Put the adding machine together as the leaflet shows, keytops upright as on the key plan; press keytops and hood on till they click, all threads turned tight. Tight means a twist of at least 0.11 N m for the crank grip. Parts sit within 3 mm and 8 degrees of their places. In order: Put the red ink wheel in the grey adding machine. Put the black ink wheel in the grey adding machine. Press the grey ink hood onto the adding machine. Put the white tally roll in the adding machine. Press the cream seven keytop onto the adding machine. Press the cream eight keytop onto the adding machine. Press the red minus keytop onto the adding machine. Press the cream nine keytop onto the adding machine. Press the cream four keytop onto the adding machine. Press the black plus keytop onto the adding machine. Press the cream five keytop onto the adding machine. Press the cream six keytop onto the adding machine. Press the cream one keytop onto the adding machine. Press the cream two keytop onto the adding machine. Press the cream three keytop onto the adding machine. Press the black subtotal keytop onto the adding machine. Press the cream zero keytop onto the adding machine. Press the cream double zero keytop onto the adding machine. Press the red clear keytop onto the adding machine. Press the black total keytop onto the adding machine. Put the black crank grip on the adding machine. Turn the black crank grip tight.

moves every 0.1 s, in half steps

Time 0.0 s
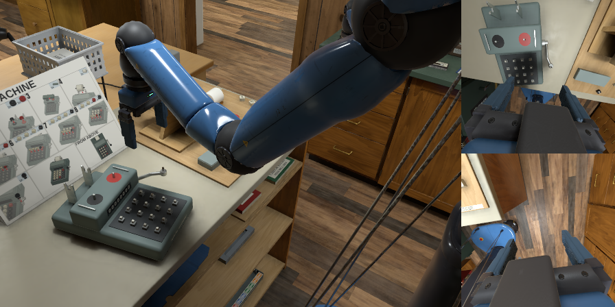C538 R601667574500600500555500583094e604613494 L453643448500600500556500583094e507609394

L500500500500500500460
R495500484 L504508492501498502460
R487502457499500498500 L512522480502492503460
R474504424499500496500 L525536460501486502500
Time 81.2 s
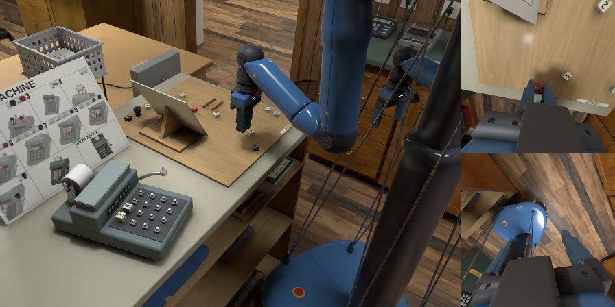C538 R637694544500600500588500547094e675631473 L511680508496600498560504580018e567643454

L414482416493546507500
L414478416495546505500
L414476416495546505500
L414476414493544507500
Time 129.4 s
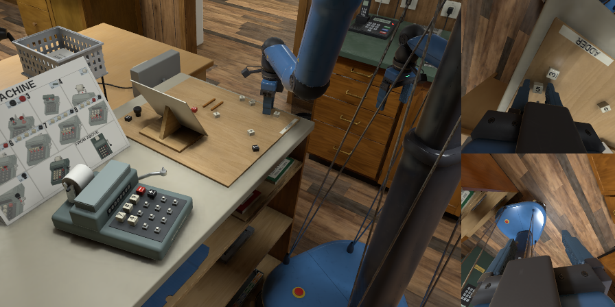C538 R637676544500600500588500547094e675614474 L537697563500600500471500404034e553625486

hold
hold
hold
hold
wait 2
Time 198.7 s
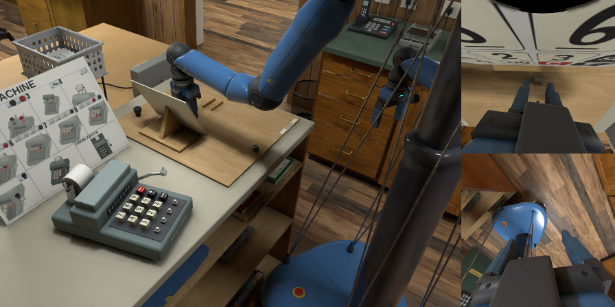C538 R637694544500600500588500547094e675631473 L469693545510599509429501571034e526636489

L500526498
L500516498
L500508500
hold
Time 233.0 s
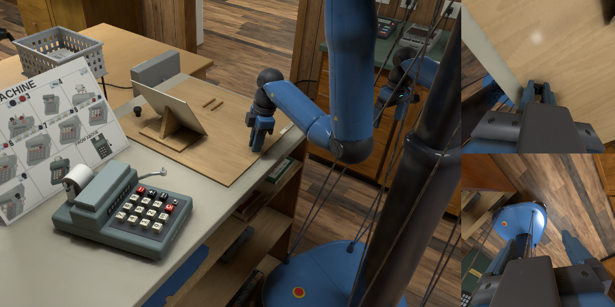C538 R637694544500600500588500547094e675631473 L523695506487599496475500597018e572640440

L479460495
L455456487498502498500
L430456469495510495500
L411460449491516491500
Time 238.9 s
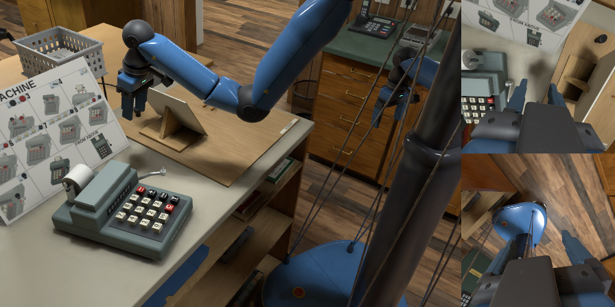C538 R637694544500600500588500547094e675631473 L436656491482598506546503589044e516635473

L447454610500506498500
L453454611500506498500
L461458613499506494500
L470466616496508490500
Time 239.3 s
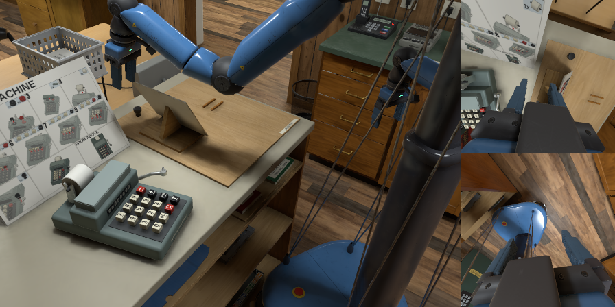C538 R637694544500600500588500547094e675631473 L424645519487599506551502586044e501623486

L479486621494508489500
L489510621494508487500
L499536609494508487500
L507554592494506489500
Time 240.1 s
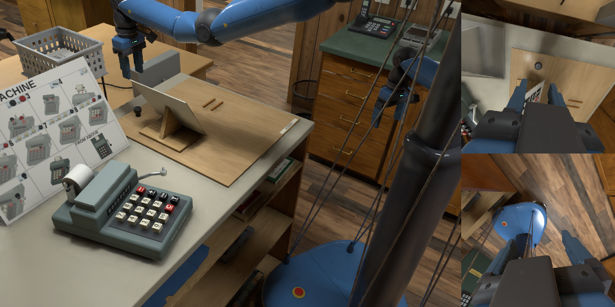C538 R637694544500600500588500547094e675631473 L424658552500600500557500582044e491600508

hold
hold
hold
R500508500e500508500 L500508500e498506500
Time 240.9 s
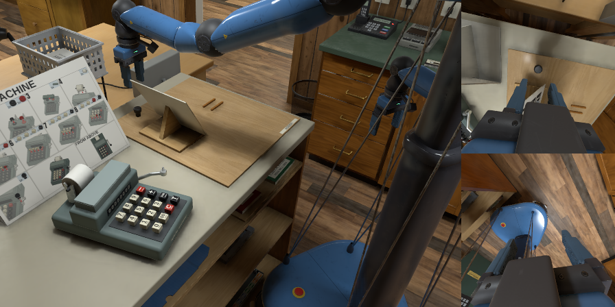C538 R637703544500600500588500547094e675638474 L424667552500600500557500582044e491607508

R500546500e500540500 L500546500e500538500
R500538500e500540500 L500538500e500538500
R500538500e500540500 L500536498e500540500
R500538500e500540500 L500538498e500540500
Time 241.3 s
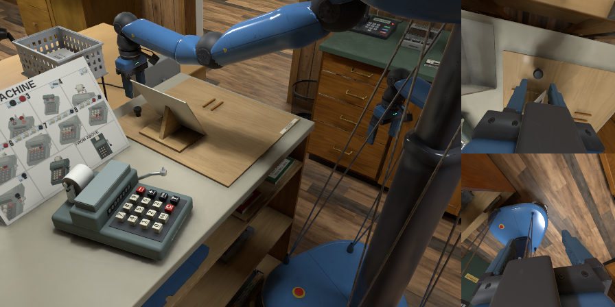C538 R637712544500600500588500547094e675647474 L424676552500600500557500582044e491616508

R500536500e500540500 L500536500e500538500
R500536500e500540500 L500538500e500538500
R500532500e500538498 L500532500e500538500
R502520500e500532498 L502520500e500534500
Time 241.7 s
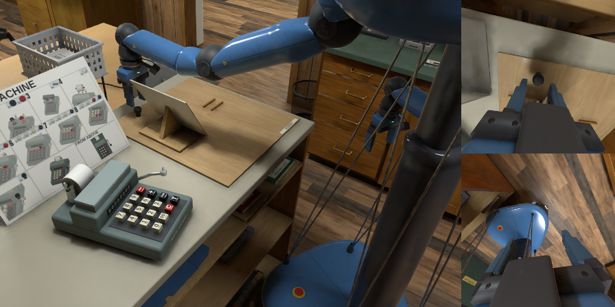C538 R637720544500600500588500547094e675656474 L424684552500600500557500582044e491624508

hold
hold
hold
hold
hold
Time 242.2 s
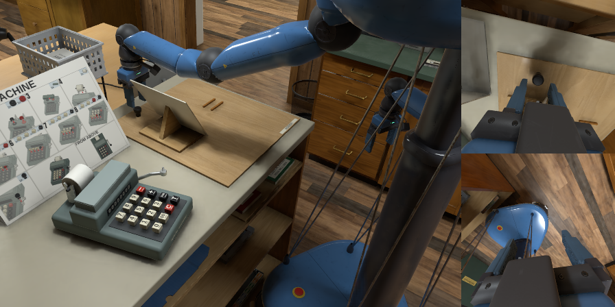C538 R637720544500600500588500547094e675657473 L424684552500600500557500582044e491626508

L496512501
L494524503
L498530502
L500532500
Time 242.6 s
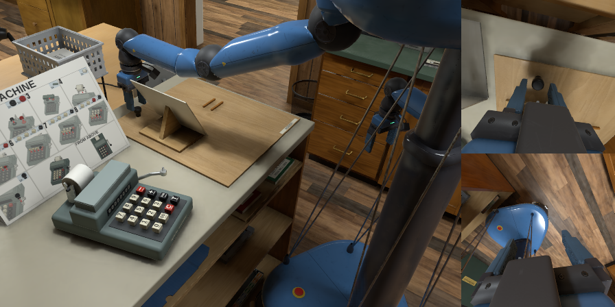C538 R637720544500600500588500547094e675657473 L423689552500600500557500582044e490625508

L500528500
L500520500
L500512500
L500506500
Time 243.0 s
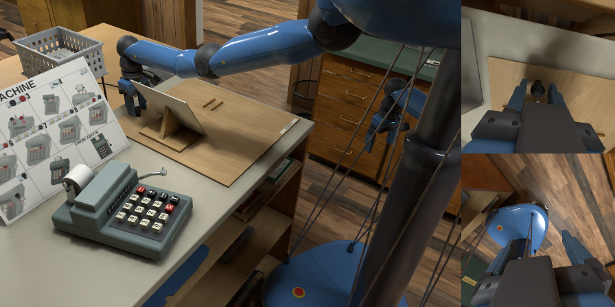C538 R637720544500600500588500547094e675657473 L423694552500600500557500582044e490624509

L500502500
hold
L502500500500500500460
L500500500500500500460
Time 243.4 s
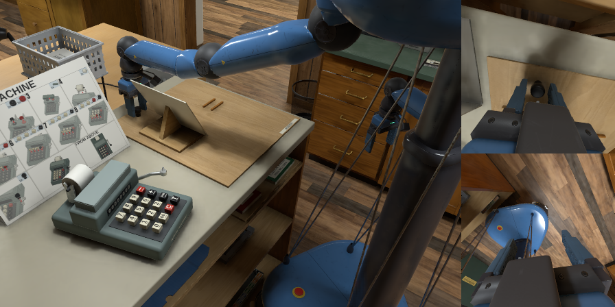C538 R637720544500600500588500547094e675657473 L424694552500600500557500582044e490624509

L500500500500502500460
hold
hold
hold
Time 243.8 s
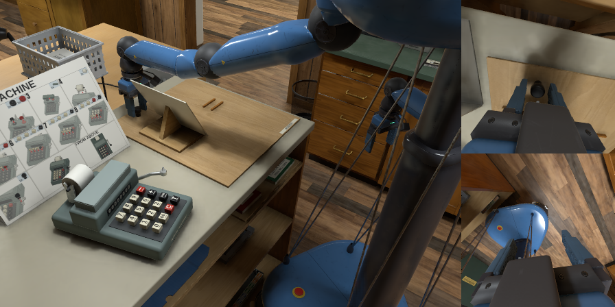C538 R637720544500600500588500547094e675657473 L424694552500600500558500582044e490624509

hold
L500500500500498500468
hold
hold
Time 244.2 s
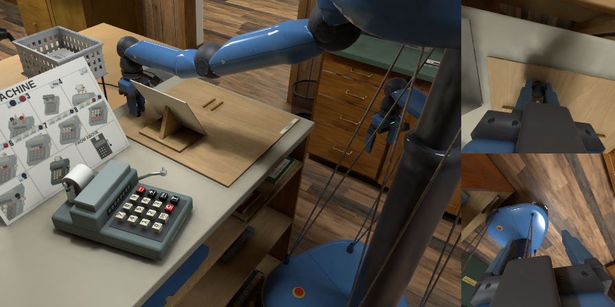C538 R637720544500600500588500547094e675657473 L423694552500600500557500582026e490623509

hold
hold
L500486500
L500472500
L500462500
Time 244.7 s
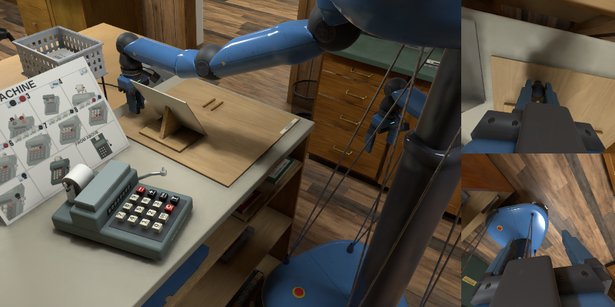C538 R637720544500600500588500547094e675657473 L423690552500600500557500582026e490624508

L500460500
L502464498
L502474498
L500486500
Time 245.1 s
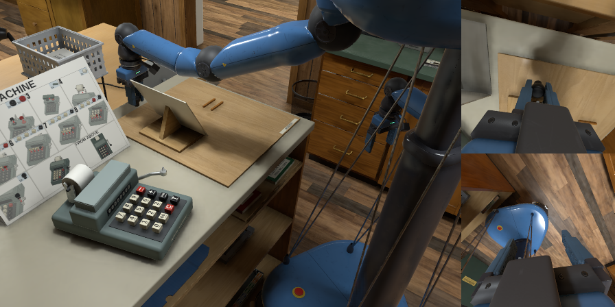C538 R637720544500600500588500547094e675657473 L424683552500600500557500582026e491625508

L500496500
hold
hold
L500498500
R500494500 L500492500
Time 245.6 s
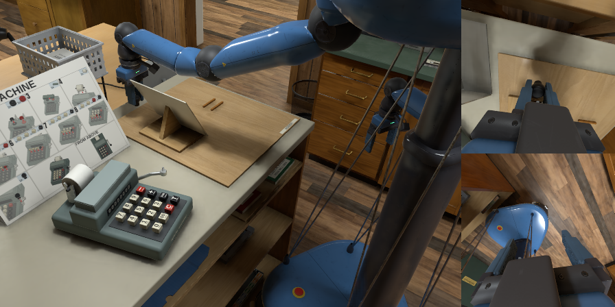C538 R637720544500600500588500547094e675657473 L423683552500600500557500582026e491625508

R500482500e502484500 L500482500e500482500
R500470500e502468500 L500470500e500466500
R500460498e500458500 L500460500e500458500
R500452498e500458500 L502452500e500458500
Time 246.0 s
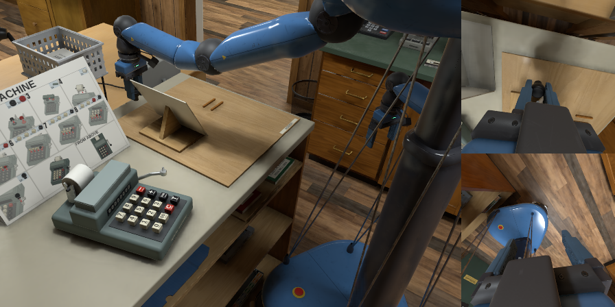C538 R637713544500600500588500547094e675652473 L423677552500600500557500582026e490619508

R500448500e500458500 L502446500e500458500
R500454500e500458500 L502452500e500458500
R500456500e500458500 L500456500e500458500
R500456500e500460500 L500458500e498458500
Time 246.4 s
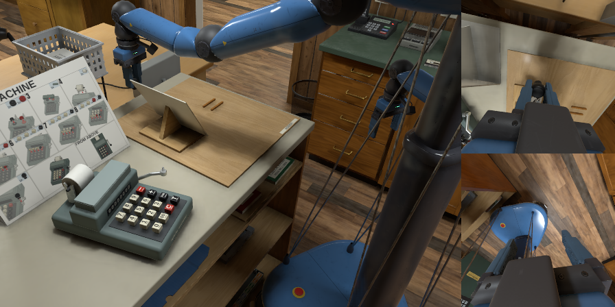C538 R637703544500600500588500547094e675642473 L424666552500600500557500582026e491610508

R500460500e500460500 L500460500e498458500
R500462500e500460500 L500462498e500458500
R500460500e500458500 L500458498e500458500
R502456500e500458500 L500456500e500458500
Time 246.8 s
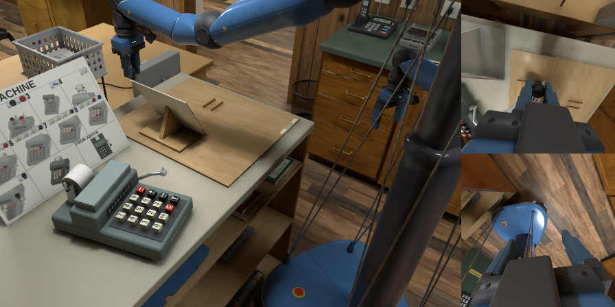C538 R637694544500600500588500547094e675633474 L423657552500600500557500582026e490600508

R502458500e500460500 L502458500e500458500
R500460500e500460500 L502458500e500458500
R500460500e500458500 L500460500e500458500
R500458500e500458500 L500458500e500458500
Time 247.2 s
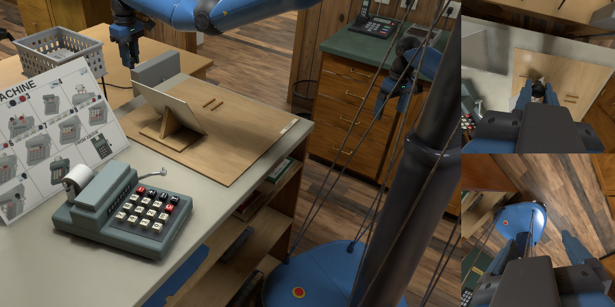C538 R637684544500600500588500547094e675624473 L423648552500600500557500582026e491591508

R500460500e500458500 L500458500e500458500
R500466500e500458500 L500464500e500458500
R500476500e500464500 L500476500e500464500
R500488500e500480500 L500488500e500480500
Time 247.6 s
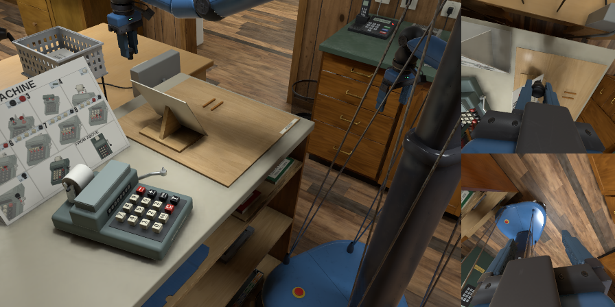C538 R637677544500600500588500547094e675615474 L423640552500600500557500582026e491582508

R500496500
hold
hold
hold
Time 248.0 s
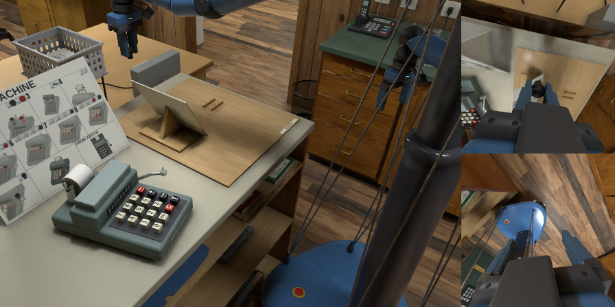C538 R637677544500600500588500547094e675614474 L423640552500600500557500582026e491582508

L505496483500486500500
L508494464500468500500
L513494443500448502500
L519494426502432502500
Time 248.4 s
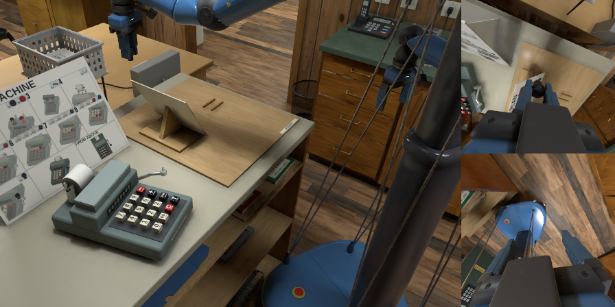C538 R637677544500600500588500547094e675614474 L425639545499600500536500593026e494590503

L521500418502424502500
L523506413502418500500
L525512415502416500500
L525516417502418500500
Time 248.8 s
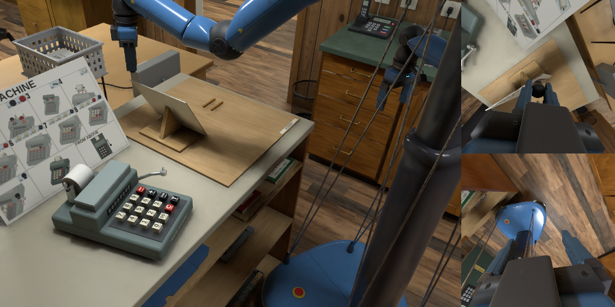C538 R637677544500600500588500547094e675614474 L430640526497600502476498597026e501603492

L526522419502418500500
L526526421502418500500
L528530423502418500500
L530534422502418500500
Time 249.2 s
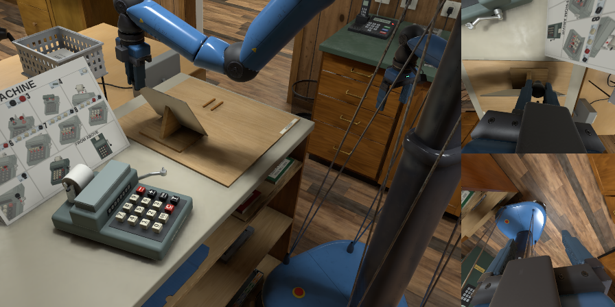C538 R637677544500600500588500547094e675614474 L436646509496600502423496564026e510613482

L532536422504418497500
L532534424504416497500
L533532426502416498500
L533530426500418498500
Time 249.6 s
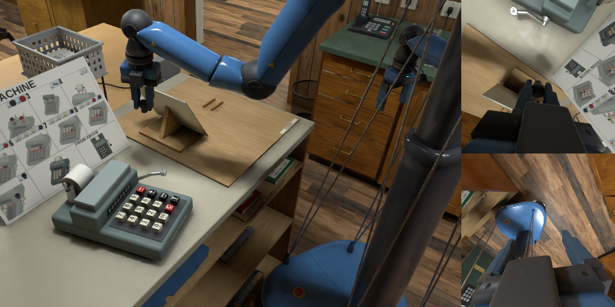C538 R637677544500600500588500547094e675614474 L444653492497600502400497505026e520619474

L532530424499418496500
L533530426501418496500
L531528426500418498500
L531526426500416498500
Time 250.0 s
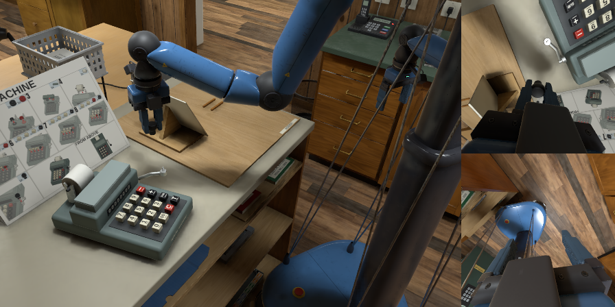C538 R637677544500600500588500547094e675614474 L451660475498600501417499445026e529623468

L531526428499418496500
L530526432499424496500
L522526446498442498500
L516526461498460500500
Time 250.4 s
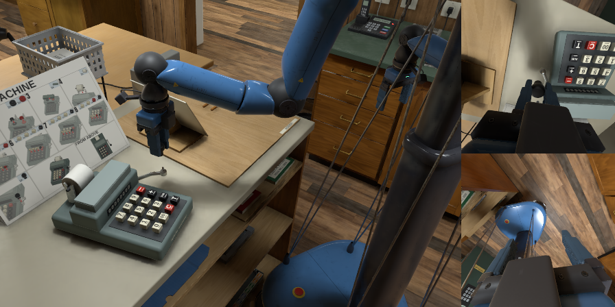C538 R637677544500600500588500547094e675614474 L457666461500600500459500409026e535625464

L509524478500480500500
L503520493
L500514500
L500508500
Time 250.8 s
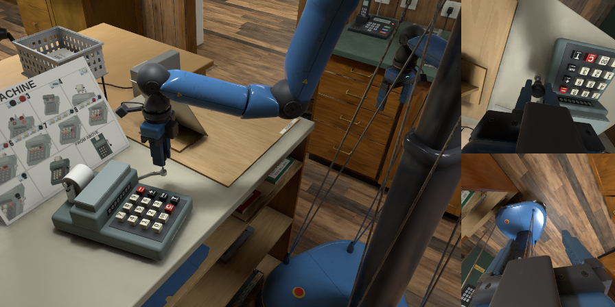C538 R637677544500600500588500547094e675614474 L459670458500600500467501406026e537625464

hold
L500500500
hold
hold
L500504502
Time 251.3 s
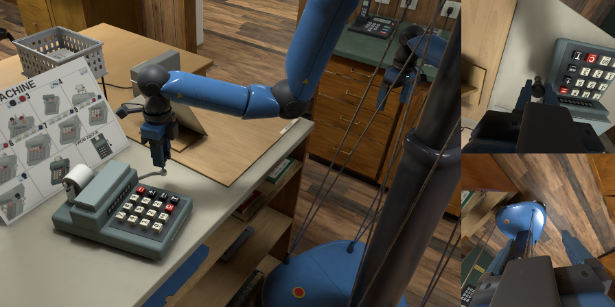C538 R637677544500600500588500547094e675614474 L459671458500600500467500406026e537625464

L500510502
L502514500
L502514500
L500512500
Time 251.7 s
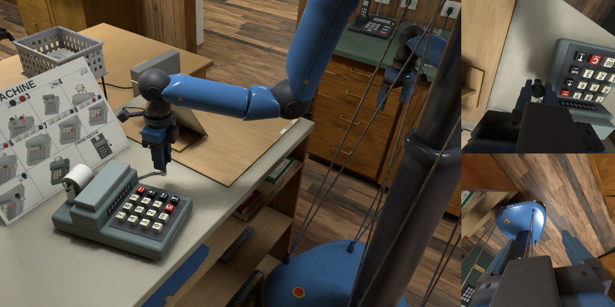C538 R637677544500600500588500547094e675614474 L459674458500600500467500406026e538626464

L500510500500506500500
L500504500500542500500
L498502500500582500500
L498502500500598500500
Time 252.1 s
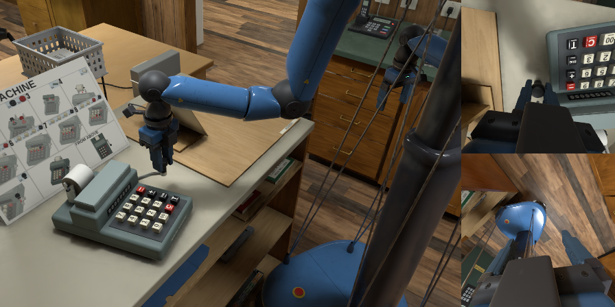C538 R637677544500600500588500547094e675614474 L459675458500600500439500421026e538626464

L498502500500600500500
L498502500500600500500
L498502500500602500500
L498502500500602500500
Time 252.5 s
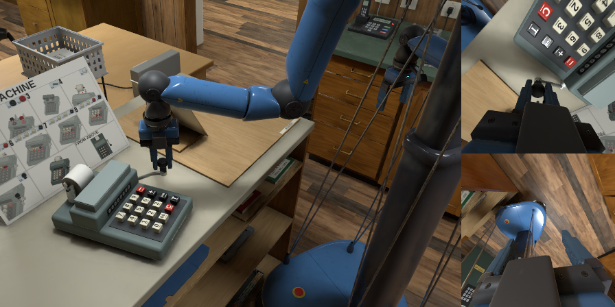C538 R637677544500600500588500547094e675614473 L459675458500600500400500496026e538625464

L498502500500602500500
L498502500500602500500
L500502500500600500500
L500502502500600500500
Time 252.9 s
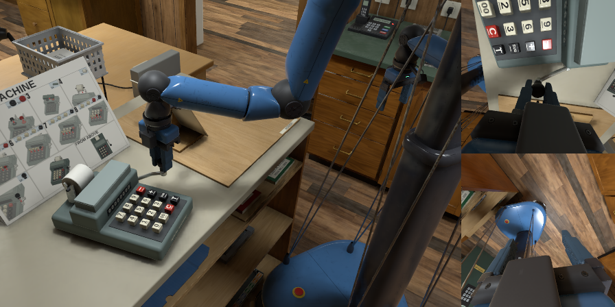C538 R637677544500600500588500547094e675614474 L459675458500600500425500567026e538625464

L500502502500602500500
L500502502500602500500
L500502500500600500500
L500502500500600500500
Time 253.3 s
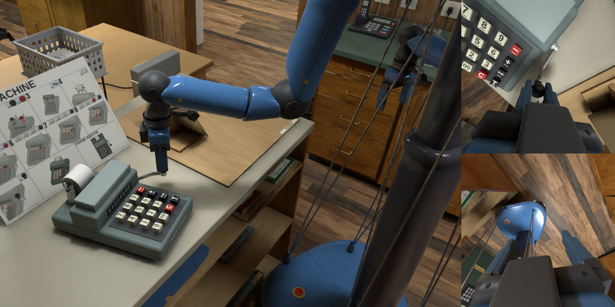C538 R637677544500600500588500547094e675614474 L458675458500600500493500600026e538626464

L500502500500600500500
L500502500500602500500
L500502500500600500500
L500502500500600500500
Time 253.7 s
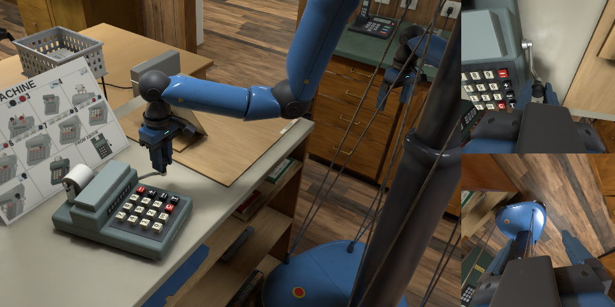C538 R637677544500600500588500547094e675614474 L459675458500600500565500576026e538626464

L500502500500602500500
L500502500500600500500
L500502500500600500500
L500502500500602500500
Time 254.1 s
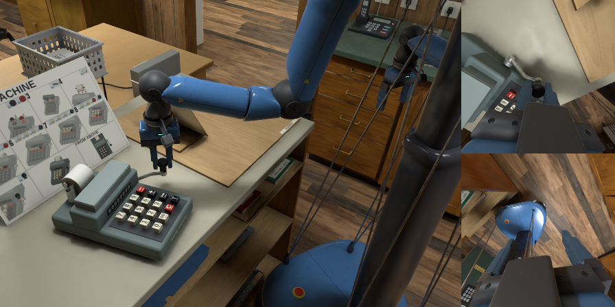C538 R637677544500600500588500547094e675614474 L459675459500600500600500509026e538626464

L500502498500602500500
L500502498500600500500
L500502498500600500500
L500502498500600500500
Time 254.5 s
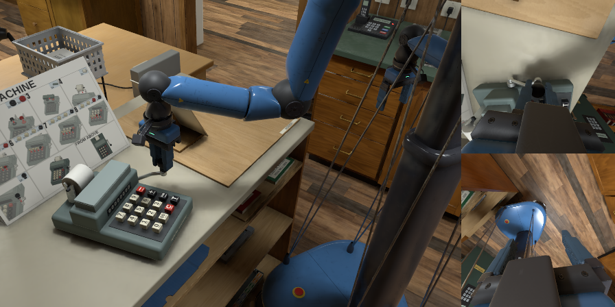C538 R637677544500600500588500547094e675614473 L459675458500600501577500437026e538626464

L500502498500598500500
L500502498500582500500
L498502498498560500500
L498502500498532500500
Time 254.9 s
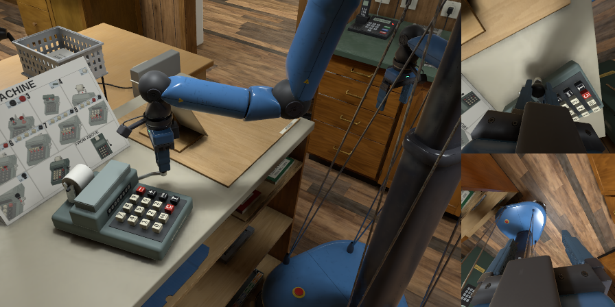C538 R637677544500600500588500547094e675614474 L459675458500600500533500406026e538626464

hold
hold
L498502498500500500510
L498502498500500500509
hold
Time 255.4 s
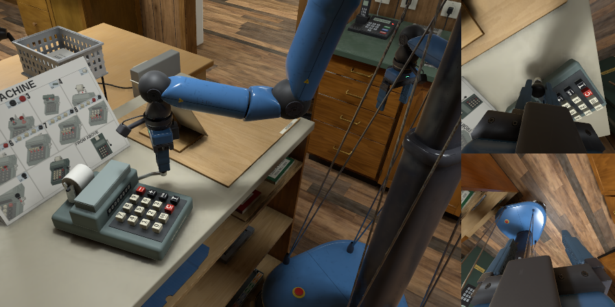C538 R637677544500600500588500547094e675614473 L459675458500600500531500405026e538626464

hold
hold
L500500500
L502498500500492500500
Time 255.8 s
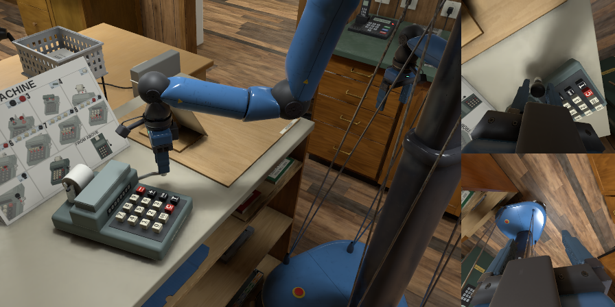C538 R637677544500600500588500547094e675614474 L459676458500600500532500405035e538626464

L502498502500456500500
L500498500500418500500
L500500500500402500500
L500500500500398500500
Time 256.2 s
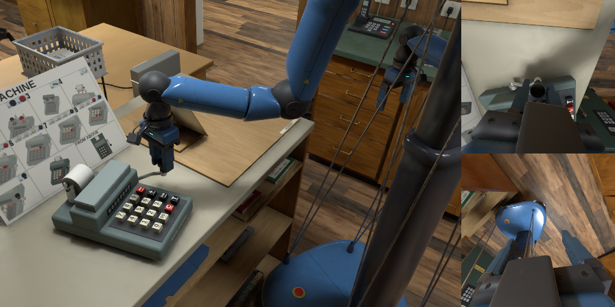C538 R637677544500600500588500547094e675614474 L459676458500600500581500441035e538626464

L500498500500398500500
L500498500500400500500
L500498500500400500500
L500498500500398500500
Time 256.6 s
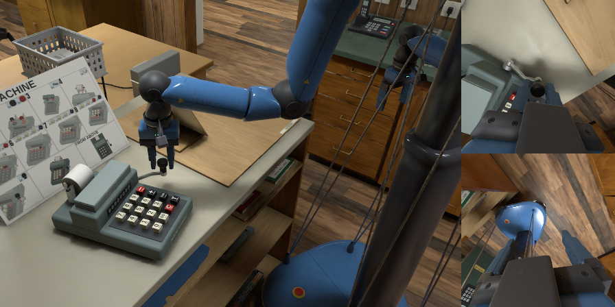C538 R637677544500600500588500547094e675614474 L459675458500600500600500504035e538626464

L500498500500398500500
L500500500500398500500
L500500500500398498500
L500500500500400498500
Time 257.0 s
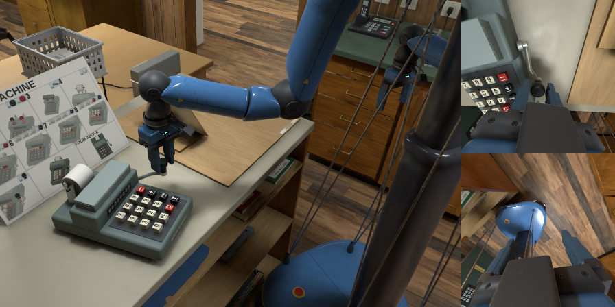C538 R637677544500600500588500547094e675614473 L459675458500600500560500580035e538626464

L500500500500398500500
L500500500500398500500
L500498500500398500500
L500498500500398500500
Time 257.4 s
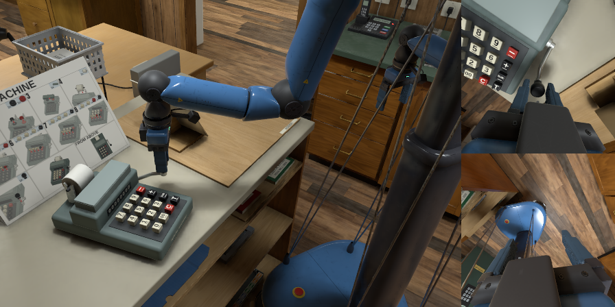C538 R637677544500600500588500547094e675614474 L459675458500600500486500599035e538626464

L500500500500400500500
L500500500500400500500
L500500500500398500500
L500500500500398500500
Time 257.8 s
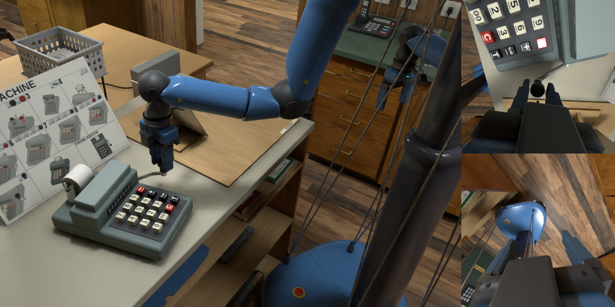C538 R637677544500600500588500547094e675614474 L459675458500600500421500561035e538626464

L500500500500398500500
L500498500500398500500
L500498500500400500500
L500500500500398500500
